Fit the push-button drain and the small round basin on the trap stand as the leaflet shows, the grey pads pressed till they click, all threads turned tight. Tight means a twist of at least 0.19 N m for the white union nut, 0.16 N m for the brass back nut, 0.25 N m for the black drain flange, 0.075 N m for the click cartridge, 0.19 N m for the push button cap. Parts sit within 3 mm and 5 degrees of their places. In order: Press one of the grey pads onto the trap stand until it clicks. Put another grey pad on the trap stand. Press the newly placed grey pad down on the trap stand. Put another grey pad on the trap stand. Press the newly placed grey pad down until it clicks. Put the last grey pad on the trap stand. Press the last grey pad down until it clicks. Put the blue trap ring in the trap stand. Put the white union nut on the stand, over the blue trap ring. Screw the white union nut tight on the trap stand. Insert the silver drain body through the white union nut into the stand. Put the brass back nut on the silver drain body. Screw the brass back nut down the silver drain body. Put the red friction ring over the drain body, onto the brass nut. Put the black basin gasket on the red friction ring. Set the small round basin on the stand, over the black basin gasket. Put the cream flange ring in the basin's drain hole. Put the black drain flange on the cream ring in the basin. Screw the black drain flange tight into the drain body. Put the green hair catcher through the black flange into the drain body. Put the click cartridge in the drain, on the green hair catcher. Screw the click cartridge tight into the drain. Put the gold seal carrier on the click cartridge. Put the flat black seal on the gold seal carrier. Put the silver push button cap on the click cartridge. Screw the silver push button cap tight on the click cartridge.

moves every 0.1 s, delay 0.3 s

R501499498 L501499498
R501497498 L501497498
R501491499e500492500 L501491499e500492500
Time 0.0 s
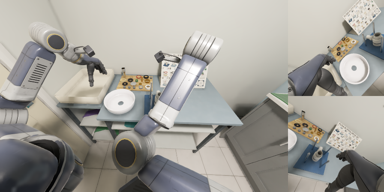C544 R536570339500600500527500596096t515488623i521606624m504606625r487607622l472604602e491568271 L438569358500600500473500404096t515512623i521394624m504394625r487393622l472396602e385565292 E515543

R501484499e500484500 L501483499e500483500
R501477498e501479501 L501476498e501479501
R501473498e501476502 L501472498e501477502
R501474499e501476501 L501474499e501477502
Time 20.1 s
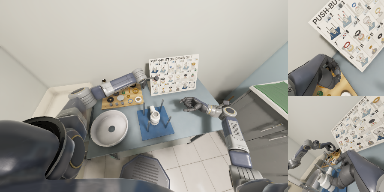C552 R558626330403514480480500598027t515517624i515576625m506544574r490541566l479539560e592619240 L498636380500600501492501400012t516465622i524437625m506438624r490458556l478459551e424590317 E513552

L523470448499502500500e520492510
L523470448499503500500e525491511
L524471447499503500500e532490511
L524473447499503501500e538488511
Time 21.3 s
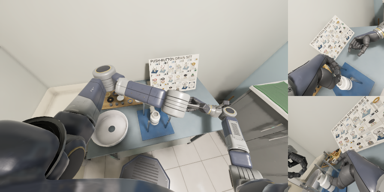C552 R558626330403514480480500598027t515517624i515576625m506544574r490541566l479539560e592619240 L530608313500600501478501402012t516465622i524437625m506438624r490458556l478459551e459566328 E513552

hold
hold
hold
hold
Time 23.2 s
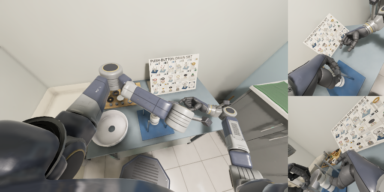C552 R558626330403514480480500598027t515517624i515576625m506544574r490541566l479539560e592619240 L533617308500600500476500403013t517465623i524437625m506438624r490457556l478459551e464565327 E513552

L499508499
L499510499e499502500
L498512499
L498511499
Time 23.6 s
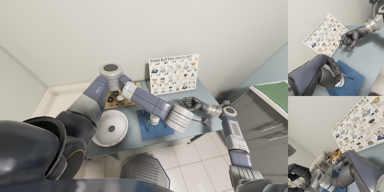C552 R558626330403514480480500598027t515517624i515576625m506544574r490541566l479539560e592619240 L533618308500600500476500403012t517465623i524437625m506438624r490457556l478459551e464566327 E513552

Lt501479491m499508497
hold
hold
L498500499i498512496m500507499
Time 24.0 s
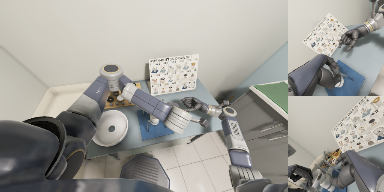C552 R558626330403514480480500598027t515517624i515576625m506544574r490541566l479539560e592619241 L534620308501600501476501403012t517465623i523438625m506439623r490457556l478459551e464566328 E513552

L498495499t500484494i499509497m500505499
L498495499t500495498i499504499m500502499
Lt500501500i500499500m500500499
Lt500502500i500498500m500498499
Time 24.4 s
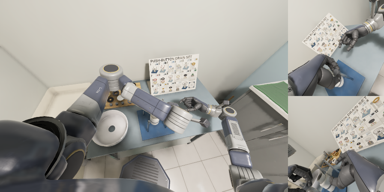C552 R558626330403514480480500598027t515517624i515576625m506544574r490541566l479539560e592619241 L533620308500600500476500403012t517465623i523437625m505439624r490457556l478459551e463566327 E513552

Lt500503500i500497500m500497499
Lt500504500i500497500m500496500
R499500499 Lt499508501i499494500m501492501r500502503l500500503
Lt499508501i500494500r500501503l500501503
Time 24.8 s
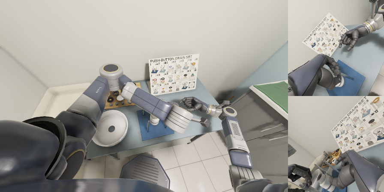C552 R558626330403514480480500598027t515517624i515576625m506544574r490541566l479539560e592619240 L533619308500600500476500403016t517467623i524435625m505437623r490457556l478459551e463566327 E513552

Lt499506501i500497500m501496501r500502507l501502506
Lr500500504l500501504
Lm500499501r500500504l500500503
Lt499501500r500500502l500500502
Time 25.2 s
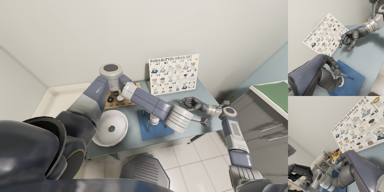C552 R558626330403514480480500598027t515517624i515576625m506544574r490541566l479539560e591619240 L533619308500600500476500403031t516475624i524428625m506430624r490458559l478459553e463566327 E513552

Lr500500502
hold
Lr500501501l500500501
L499497499r500501501
L499483499r500501501
L496469500500501500500l501500501e496474503
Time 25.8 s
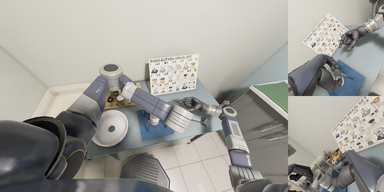C552 R558626330403514480480500598027t515517624i515576625m506544574r490541566l479539560e592619240 L533619308500600500476500403034t515477624i524429625m506429625r490459564l478460558e463566327 E513552

L481470507500504500500r500500501e475465505
L465479514500507500500e450478506
L451489520500509500500e428492502
R497500499500500500500 L443497523500511500500e414498492
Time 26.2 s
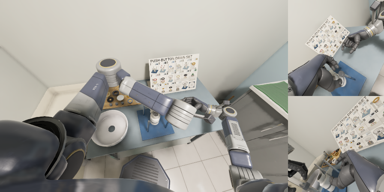C552 R558626330403514480480500598027t515517624i515576625m506544574r490541566l479539560e591619240 L532610308500600500475500403034t515477624i524429625m506429625r490460566l479460559e463560328 E513552

L442499523500512500500e407510480
L443499523500512500500
R500499499 L444503523500512500500
L446507524500511500500e424511442
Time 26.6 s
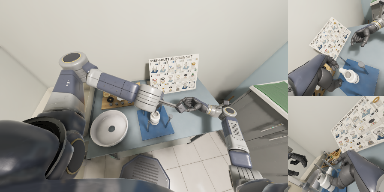C552 R558626329403514480480500598027t515517624i515576625m506544574r490541566l479539560e592619240 L510606318500600500461500408034t515477624i524429625m506429625r490460566l479460560e434554328 E513552

L451513526500509500500
L455520527500508500500
L460528528500508500500
L464534529500507500500
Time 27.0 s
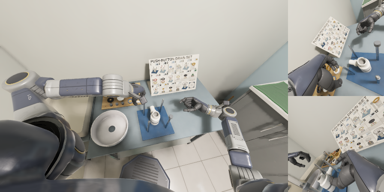C552 R559627330403514480480500598027t515517624i515576625m506544574r490541566l479539560e592619240 L487609329500600500445500416034t515477624i524429625m506429625r490460566l479460560e396561308 E513552

L468540529501506501500e491514480
L470543528501506501500e496513488
L470544529500506500500e500517493
L471544528500505500500e503517498
